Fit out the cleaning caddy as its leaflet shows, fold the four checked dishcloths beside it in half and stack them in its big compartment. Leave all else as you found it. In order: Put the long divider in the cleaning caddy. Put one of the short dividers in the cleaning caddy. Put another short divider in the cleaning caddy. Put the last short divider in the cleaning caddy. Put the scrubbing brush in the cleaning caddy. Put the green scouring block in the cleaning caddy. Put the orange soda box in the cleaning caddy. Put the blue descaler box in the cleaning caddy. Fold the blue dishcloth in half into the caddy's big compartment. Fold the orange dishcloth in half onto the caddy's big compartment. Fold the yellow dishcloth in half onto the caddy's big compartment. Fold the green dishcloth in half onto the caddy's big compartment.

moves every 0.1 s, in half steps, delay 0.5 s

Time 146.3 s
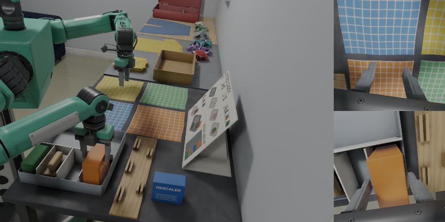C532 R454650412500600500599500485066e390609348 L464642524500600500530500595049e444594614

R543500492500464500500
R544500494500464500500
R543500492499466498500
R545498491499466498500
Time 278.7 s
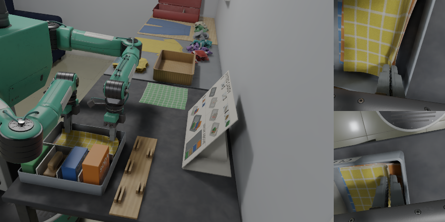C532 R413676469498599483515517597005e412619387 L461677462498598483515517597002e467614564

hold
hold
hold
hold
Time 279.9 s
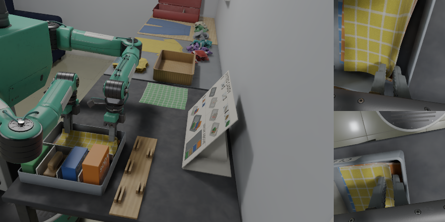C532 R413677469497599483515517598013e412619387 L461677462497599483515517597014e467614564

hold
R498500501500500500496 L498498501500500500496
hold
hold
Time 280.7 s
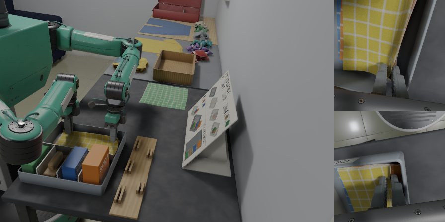C532 R413678469497599484514517598009e412620387 L462678462497599483515517597009e467614564

R498498501500500500503
R498498501500500500496
hold
hold
hold
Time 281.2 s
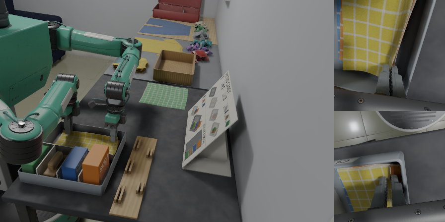C532 R413678469497599484514517598011e412620387 L462678462497599483515517597004e467614564

R498500501499500498495 L497498499500500500495
hold
L498498501
hold
hold
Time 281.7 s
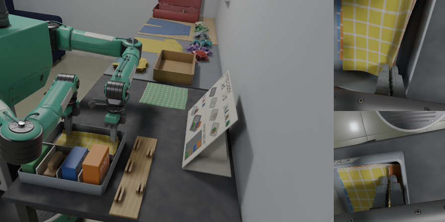C532 R413678469497599484514517598004e412620387 L462678462497599483515517597004e467614564

hold
R498494497 L498496497
R497490492 L497492492
R496486488 L496486488
R496482483 L494482485
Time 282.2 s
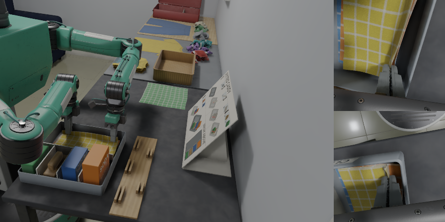C532 R413678469498599483515517597002e412620387 L462678462497599483515517597002e467614563

R495480482 L496482483
R495480482 L496482483
R496480483 L496482483
R496480483 L496482483499500498500
R498484487 L498484487
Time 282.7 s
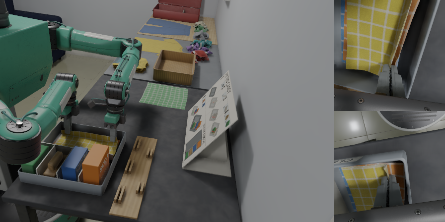C532 R412675467498599483515517598002e411618385 L461675460497599483515517597002e467613561

R497488492 L499488491
R498494497498500501500 L498494497
hold
hold
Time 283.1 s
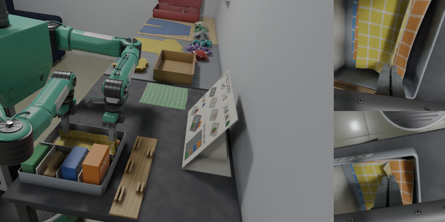C532 R412671463498599483514517598002e408615381 L461672456497599483515517597002e466612557

R498498501
hold
L498498501
R497494499 L499494498
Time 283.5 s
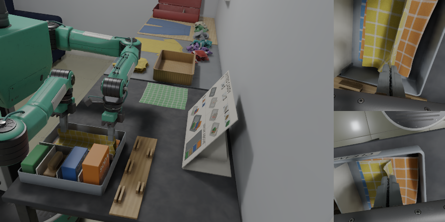C532 R412670461497598483514517597002e407614380 L461671454498599483515517597002e466611556

R498490497 L498490497
R497486492 L497486492
R496482491 L496482491
R496478488 L496476488
R497474485 L496472483
R495470482e483462483 L496470481
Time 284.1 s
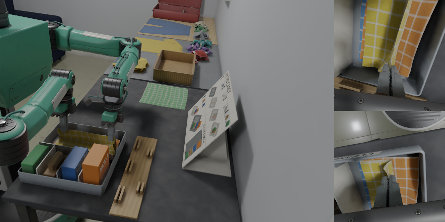C532 R411669461497598483514517597002e406614379 L461670454497598483515517597002e466611556

R495468479498500501500e481444484 L496470481497500499500
R495468479496500501500e482454481 L494468480
R495470479e479474480 L494468480
R495468479 L495466479498500501500e496482483
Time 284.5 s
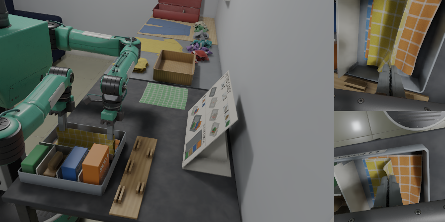C532 R411664458498599483514517597002e404611376 L460665451497599483515517597002e466609553

R495468479498500501500 L495468479496500501500e496480483
R495468479496500501500 L495470479e495486479
R495470479e477466484 L497470478497500499500
R495472475496500501500e471454483 L495470475496500501500
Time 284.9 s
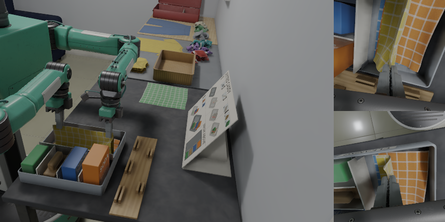C532 R410658453497598481514519597002e400601373 L459659446497598482515518597002e465606548

R493474473494500502500e474464487 L493474473494500502500
R495478472494500502500e474480484 L493480473
R496484473 L495486475496500501500
R495490475 L495490475
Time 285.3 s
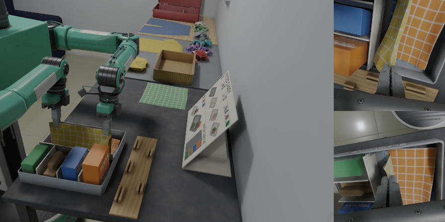C532 R409651448497598480514520597002e395596369 L459652441497598480515520597002e464602544

R494494480 L495492479
R497496485 L495494486499500498500
R499496491 L497496492
hold
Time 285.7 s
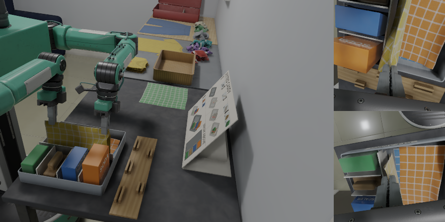C532 R409647443496597477514523596002e389590366 L458649435496597477514523596002e463600540

R498498501
L498498501
hold
hold
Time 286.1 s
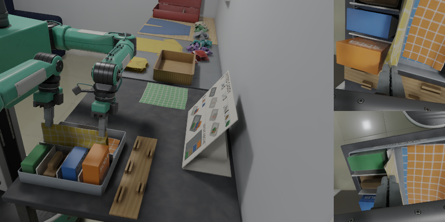C532 R408647438496597477514523596002e384591363 L457647431497597476515524596002e462600536

hold
hold
hold
hold
R499498506
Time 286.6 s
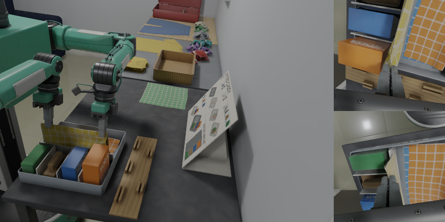C532 R408647438496597477514524596002e384591363 L457647430497597476514524596002e462600536

hold
hold
hold
hold
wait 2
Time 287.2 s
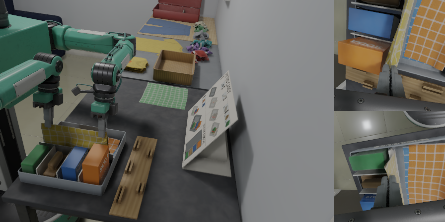C532 R408647438496597477514524596002e385591363 L457647430497597476515524596002e462600536

hold
hold
hold
hold
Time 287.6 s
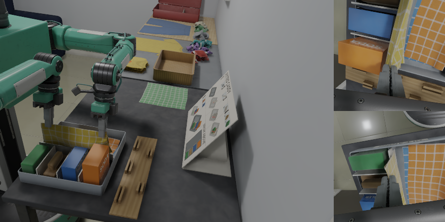C532 R408647438496597477514524596002e385591363 L457647430497597476515524596002e462600536

hold
hold
hold
hold
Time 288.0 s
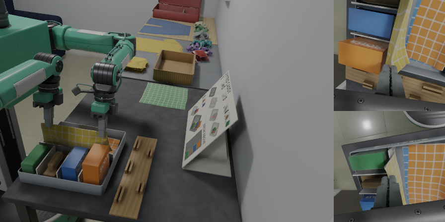C532 R408647438496597477514524596002e385591363 L457647430497597476515524596002e462600536

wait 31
R498498501502500499500 L499498503502502499500
R499498503503500498500 L499498503503504498500
R498500504504500499500 L498498504504504495500
R498500504504500499500 L498498504505506494500
R499498503506500498500 L499498506505508494500
R499498503509500499500 L501498504507508493500
R498500504509500499500 L501498504507506493500
R498500504507500500500 L499498503505506494500
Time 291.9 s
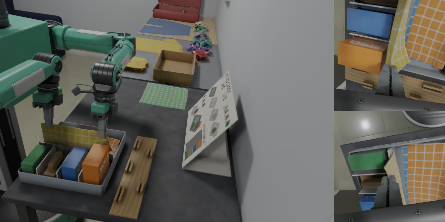C532 R408647438497598479514521597002e383591362 L458648431498598478517522596002e461599535

R499498503506500498500 L498498504505508494500
R499498503506500498500 L499498506505508494500
R498498504507500500500 L499498503507506493500
R498498504507500500500 L499498503505506494500
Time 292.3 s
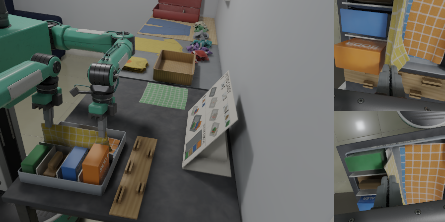C532 R408647438498599485514515598002e380593360 L458648431502599484524515596002e460597533

R498498501506500498500 L498498504505506497500
R499500503 L498498504503504498500
R498500504502500499500 L499496503502502496500
R498498504
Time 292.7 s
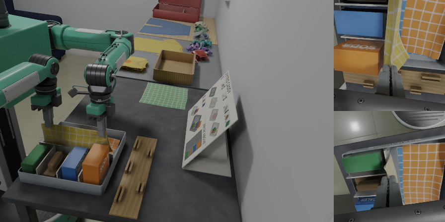C532 R408647439498599490515510598002e377594358 L458648431505599487529510595002e459596531

hold
hold
hold
hold
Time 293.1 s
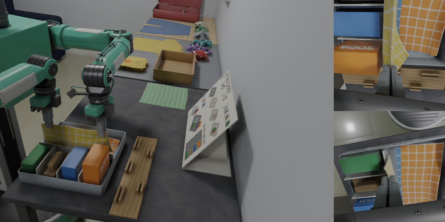C532 R408647439499600493515507599002e376595357 L458647431508599490532507595002e459595529

hold
hold
hold
hold
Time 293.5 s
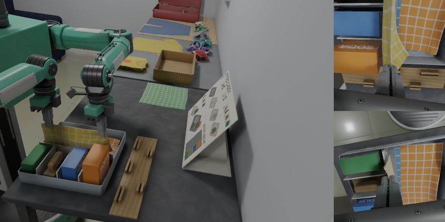C532 R408647439499600493515507599002e375595357 L458647432508599490532507595002e459595529

hold
hold
hold
hold
L498498504
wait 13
R500496510503500501500 L500496510501498502500
R501494519 L501494519502496503500
R504492527503500501500 L502490528503494505500
R504488534504500499500 L504488534506490505500
R503486539 L505488538506488505500e505490518
R504486541504500499500e532484522 L504488541506486505500
R504486541506500498500 L506486540506486505500
R503488537506500498500 L503486537506488505500
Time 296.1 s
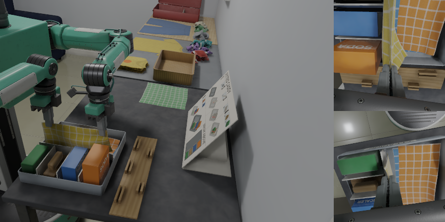C532 R408646441499600495515506599002e378595359 L458647434507599492530506595002e460595532

R502492528 L502490528505492504500
R502492520503500501500 L501492519504494502500
R499494513 L498496511
hold
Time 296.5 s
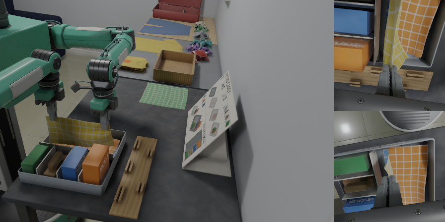C532 R410644449499600498515502599002e385592363 L459645442503600496521503598002e461592537

hold
L499498503
hold
hold
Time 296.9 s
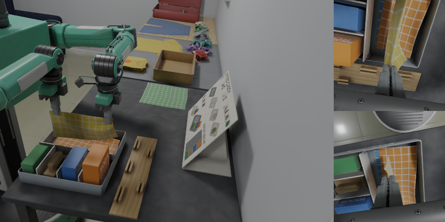C532 R410642454499600500515500599002e388591365 L460643447500600500515500599002e462592539

R497498485 L495498486
R494498463 L492498464
R497500495 L495498493
R503500554 L506498551500500500500
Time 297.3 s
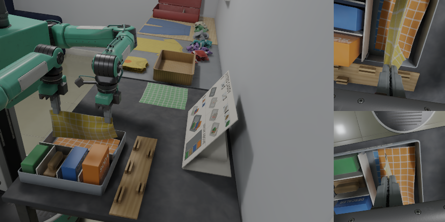C532 R410642454500600501515500599002e388591365 L460643447500600500515500599002e462592539

R507498541e535488527 L508498540
R498496472 L498498472e487498460
R491498465 L488498465
R497500527 L497498527
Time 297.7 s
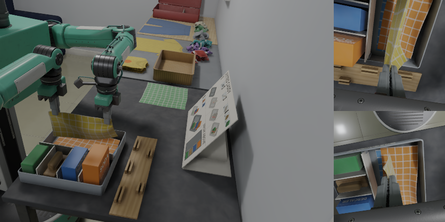C532 R410642450500600501515499599002e385592363 L459643443501600501515499599002e461592536

R505498535 L505498535
R498498477497500499500 L501498477
R491498455 L489500456
R493500497 L491498497
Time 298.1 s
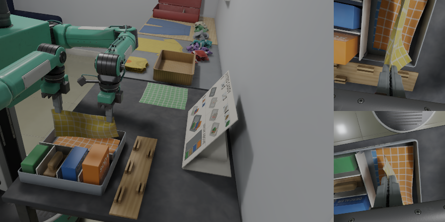C532 R411642451499600500515500599002e385591363 L460643444499600500515500599002e461592536

R501498533 L504496534
R504498531
hold
L495500496
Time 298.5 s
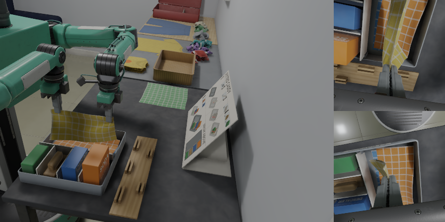C532 R410642450500600500515499599002e384592362 L459643443500600500515500599002e461593535

hold
hold
hold
hold
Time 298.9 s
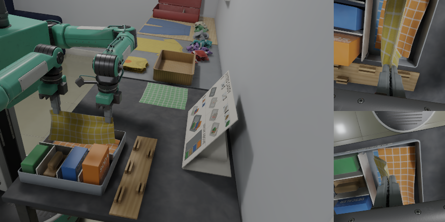C532 R411642455500600500515500599002e389592365 L461643448500600500515500599002e462593539

hold
R498498501
hold
hold
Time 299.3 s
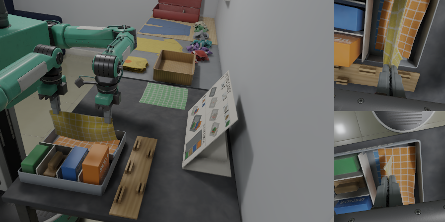C532 R410642454500600500515500599002e388592365 L460643447500600500515500599002e462593539

hold
hold
hold
hold
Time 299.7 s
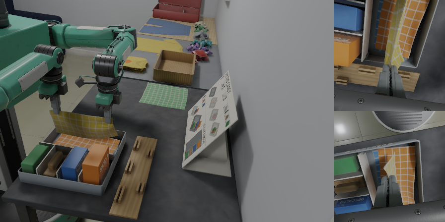C532 R410642454500600500515500599002e388592365 L460643447500600500515500599002e462593539

hold
hold
hold
hold
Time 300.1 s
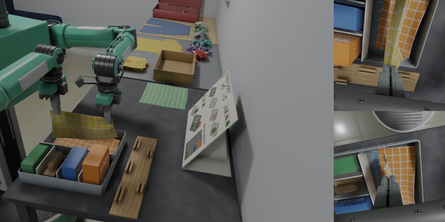C532 R410642454500600500515500599002e388592365 L460643447500600500515500599002e462593539

hold
hold
hold
hold
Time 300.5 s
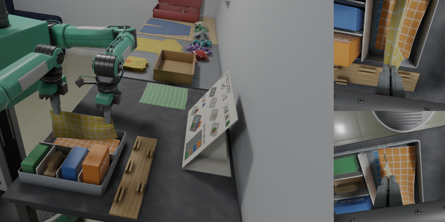C532 R410642454500600500515500599002e388592365 L460643447500600500515500599002e462593539

hold
hold
R500500507 L499498506
R501500512 L500500510
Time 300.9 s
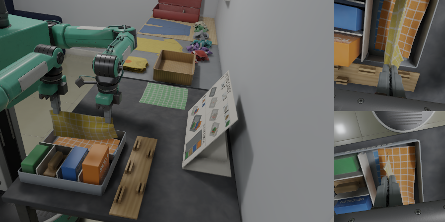C532 R410642454500600500515500599002e388592365 L460643447500600500515500599002e462593539

R501502516 L500502517e504500512
R501504519 L500504522e504498517
R501506526 L503504525
R502506528e524494520 L502506528
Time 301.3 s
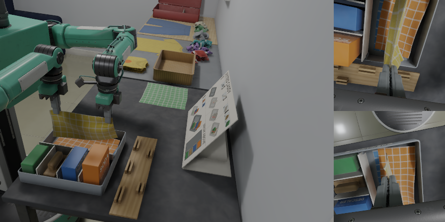C532 R410642454500600500515500599002e389592365 L460643447500600500515500599002e462593539

R503506529 L504506531
R502506530 L502506530
R502506530 L502506530
R503506529 L502508530
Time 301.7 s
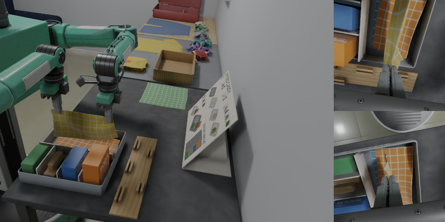C532 R411643457500600500515500599002e393592368 L460644450500600500515500599002e463593543

R503508529 L503508529
R502508530 L502508528
R500510529 L502508528
R502512523 L500512524
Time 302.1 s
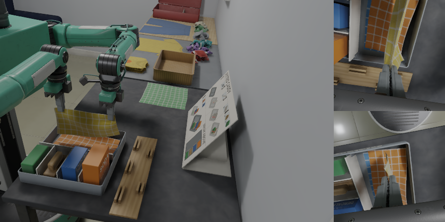C532 R412645463500600500515500599002e399591373 L461646456500600500515500599002e464594549

R500518510497500499500 L500518510497500502500
R498522497494500502500 L498522494494500502500
R497522485491500501500 L496522483491500501500
R495520479491500501500 L494520480490500500500
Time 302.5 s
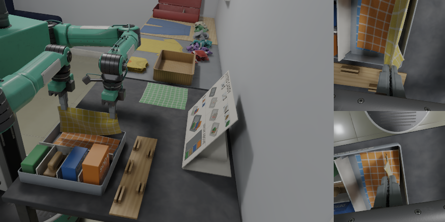C532 R413647469500600500515500599002e404591379 L462648462500600500515500599002e466595555

R494516480491500501500 L495514482491500501500e501510497
R494512485493500500500 L496510483493500500500
R498508489494500499500 L498508489496500501500
R497506492 L498506494496500501500
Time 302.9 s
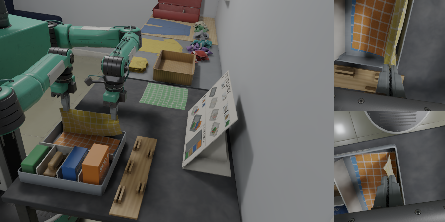C532 R413652470499600496515504599002e406593381 L462653462499600496515504599002e466599557

R498502497498500501500 L498502497
hold
hold
hold
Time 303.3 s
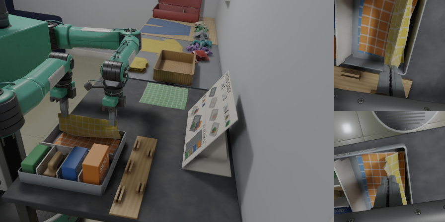C532 R412655466499600491515509598002e406594380 L461656459499600491515509598002e466601556

hold
hold
hold
R498500501 L498500501
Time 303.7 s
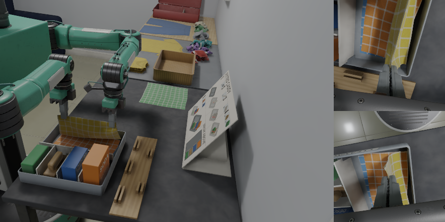C532 R412656465498600490515510598002e406594380 L461656458498599490515511598002e466601556

R498504497497500499500 L499502498
R498506494 L498506494497500499500
R497506492497500499500 L497508492496500501500
R497506492496500501500 L497506492
R497506492 L498504494497500499500
R497506495497500499500 L497506492496500501500
R495508493496500501500 L495508493496500501500
R497508492 L495508493
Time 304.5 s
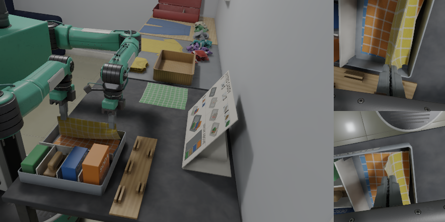C532 R412657464498599489515512598002e405595379 L461658457498599488515512598002e466603556

R498506494497500499500 L498506494497500499500
R497506492497500499500 L497506492496500501500
R497506492496500501500 L497506492496500501500
R497506492496500501500 L498506494496500501500
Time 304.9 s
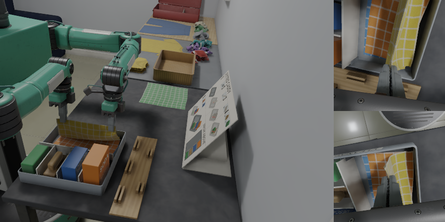C532 R412659462498599486515514598002e406595379 L461660455498599486515515598002e466604555

R498506494e498498501 L498506494
R498508494497500499500 L497506492497500499500
R497506492496500501500 L497506492496500501500
R495506493 L495508493
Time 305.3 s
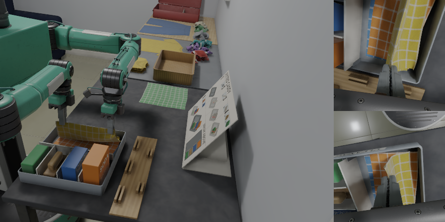C532 R411661460497599483515517597002e405596379 L461662453497599483515517597002e466606555

R498506494496500501500 L498506494496498501500
R497508492 L497506492
R497506492497500499500 L497506492497500499500
R495506493497500499500 L497506492497502499500
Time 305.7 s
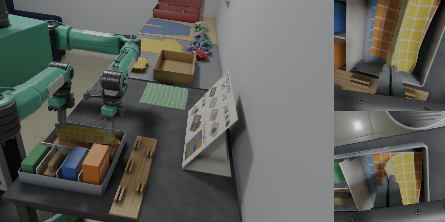C532 R411662458497598481515519597002e405596378 L460663451497598481515519597002e466608554

R497506495496500501500 L498506494496500501500
R498508494 L498506494496500501500
R498508494496500501500 L497506492496500501500
R497506492 L497506492
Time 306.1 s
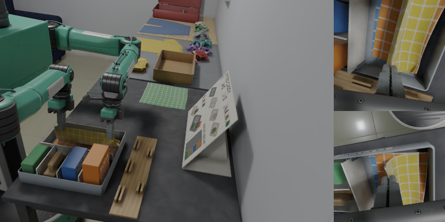C532 R411664456497598479514521597002e404597378 L460665449497598479514522597002e466609553

R497506492497500499500 L497506492497500499500
R497506492497500499500 L497506492496500501500
R497506492496500501500 L495506493
R497506492 L498506494497500499500
